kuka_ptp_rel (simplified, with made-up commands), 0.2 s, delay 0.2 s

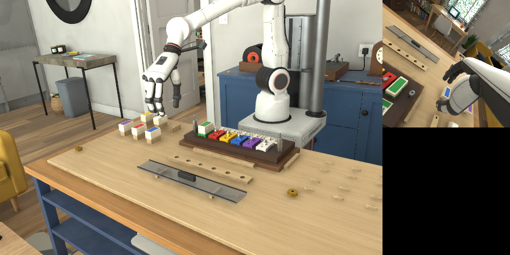R joints 30 -5 115 16 48 -61, 545 -180 985, -1 1 -100, 100 2 -1, 68, tips 21 21 176, 34 111 178, 9 111 178, -14 57 94, -30 56 84. Torso joints 407. Base. Camera 1372 618 1358, -71 -60 -37, -62 78 -7

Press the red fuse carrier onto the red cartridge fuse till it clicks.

PTP_REL {A1 3.18, A2 6.37, A3 -5.70, A4 1.44, A5 1.24, A6 -4.27}
